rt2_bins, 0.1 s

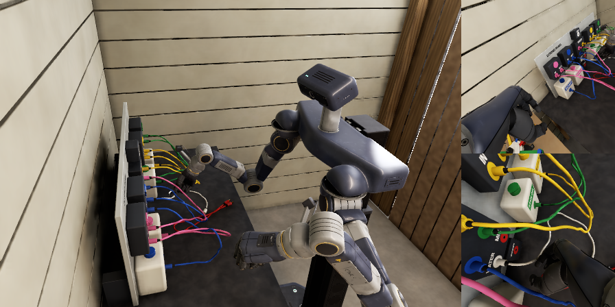R 550 -285 141, 66 45 -61, -3 -79 -62, 8, tips 15 31 124, 16 63 125, 7 43 74, -10 40 66, -22 40 59. L 406 343 386, 12 -25 -96, -88 43 -22, 12, tips 15 -28 124, 16 -66 125, 6 -44 75, -10 -40 66, -21 -39 59. Base. Camera 598 864 1014, -22 -83 -51, -97 24 2

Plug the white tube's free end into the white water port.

0 116 129 123 122 128 134 234 128 128 128 128 128 128 128 128 128 128 128 128 128 128 128 128 128 128 128 128 128 222 128 128 128 128 128 128 128 128 128 128 128 128 128 128 128 128 128 128
